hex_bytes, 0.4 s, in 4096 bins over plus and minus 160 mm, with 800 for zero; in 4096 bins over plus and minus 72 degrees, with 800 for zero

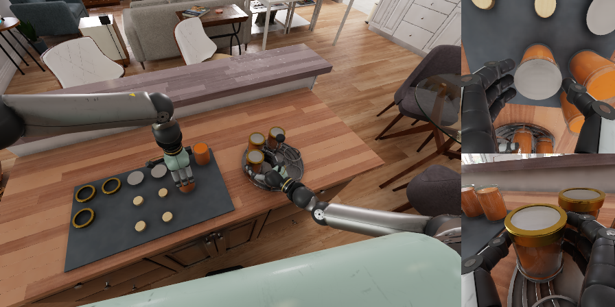R 105 661 447, -65 13 75, 75 0 66, 67, tips 0 -44 145, 23 42 147, 0 41 147, -23 41 146. L -182 623 368, -1 100 -1, -39 0 92, 66, tips 0 42 145, 23 -39 147, 0 -41 147, -23 -39 147. Base. Camera 738, 0 80 59, 100 0 0

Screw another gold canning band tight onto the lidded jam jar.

7F77F07028008008005DA8007B780980083A80180084680080084080089680771B7F67FD7F255280086F8008007768008007A0801800783800800800800
